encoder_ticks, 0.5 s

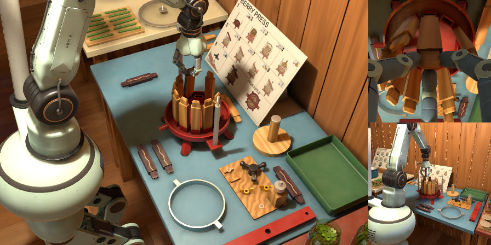R joints -6 10 112 -1 49 38, 411 47 229, 0 0 -100, 86 -51 0, 16, tips 0 -20 146, 17 10 146, -8 4 141. Torso joints 253. Base. Camera -53 -915 1136, 28 62 -73, 91 -42 -1
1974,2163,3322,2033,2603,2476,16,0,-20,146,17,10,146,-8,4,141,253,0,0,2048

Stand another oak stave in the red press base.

1964,2175,3326,2031,2588,2494,1,0,-12,143,11,0,142,-7,4,141,253,0,0,2048
